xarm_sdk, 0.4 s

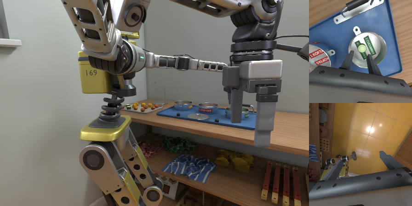R 376 -413 212, 0 0 -100, 0 -100 0, 110. L 601 365 90, 10 4 -99, 40 -92 0, 40. Base. Camera 239 -756 332, -10 97 -20, 99 10 -4
right.set_servo_cartesian([376.1, -413.3, 211.9, -180.0, 0.0, 0.0])
right.set_gripper_position(850)
left.set_servo_cartesian([600.8, 365.0, 89.5, -180.0, -6.2, 23.3])
left.set_gripper_position(306)
base.move(0.0, 0.0, 0.0)

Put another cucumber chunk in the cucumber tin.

right.set_servo_cartesian([376.1, -413.2, 212.0, -180.0, 0.0, 0.0])
left.set_servo_cartesian([515.1, 401.3, 99.1, -179.5, -5.4, 17.8])
base.move(-0.4, -0.1, 0.0)
